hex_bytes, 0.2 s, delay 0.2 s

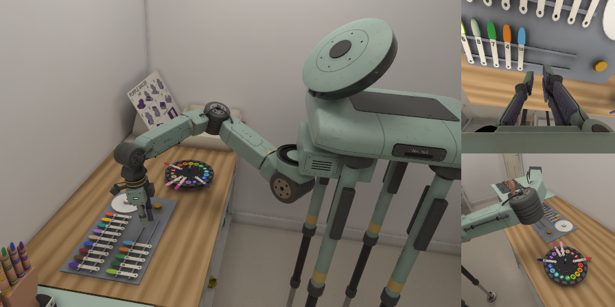R -228 763 855, 13 99 1, -2 -1 100, 17. Base. Camera 853, 3 50 87, 100 -7 0

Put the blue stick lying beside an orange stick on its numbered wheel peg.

8287B38DC80E801851DC8800800800
